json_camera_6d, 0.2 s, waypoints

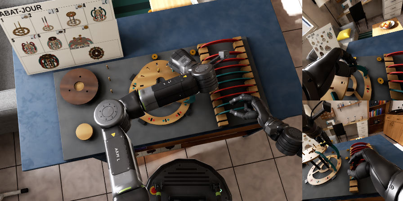R 301 24 1044, -74 0 67, 16 -97 18, 16, tips 15 31 124, 24 62 126, 6 62 125, -10 41 65, -21 39 59. L 120 -138 1072, 7 9 99, 65 75 -11, 0, tips 15 -39 124, 24 -55 125, 6 -54 125, -10 -43 56, -22 -42 51. Base. Camera 1165, -1 -27 -96
{"right": {"position": [0.301, 0.024, 1.044], "rotation": [-0.649, -0.237, -0.723, 0.159, -0.971, 0.175], "gripper": 0.016, "thumb": [0.015, 0.031, 0.124], "index": [0.024, 0.062, 0.126], "middle": [0.006, 0.062, 0.125], "ring": [-0.010, 0.041, 0.065], "little": [-0.021, 0.039, 0.059]}, "left": {"position": [0.120, -0.138, 1.072], "rotation": [0.758, -0.652, 0.006, 0.649, 0.752, -0.115], "gripper": 0.000, "thumb": [0.015, -0.039, 0.124], "index": [0.024, -0.055, 0.125], "middle": [0.006, -0.054, 0.125], "ring": [-0.010, -0.043, 0.056], "little": [-0.022, -0.042, 0.051]}, "base": [0.000, 0.000, 0.000]}

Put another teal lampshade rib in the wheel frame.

{"right": {"position": [0.301, 0.023, 1.043], "rotation": [-0.648, -0.237, -0.723, 0.159, -0.972, 0.175], "gripper": 0.016, "thumb": [0.015, 0.031, 0.124], "index": [0.024, 0.062, 0.126], "middle": [0.006, 0.061, 0.125], "ring": [-0.010, 0.041, 0.065], "little": [-0.021, 0.039, 0.060]}, "left": {"position": [0.119, -0.137, 1.076], "rotation": [0.758, -0.652, 0.006, 0.649, 0.752, -0.115], "gripper": 0.000, "thumb": [0.017, -0.055, 0.119], "index": [0.022, -0.047, 0.122], "middle": [0.005, -0.046, 0.121], "ring": [-0.011, -0.042, 0.056], "little": [-0.021, -0.042, 0.052]}, "base": [0.000, 0.000, -0.001]}
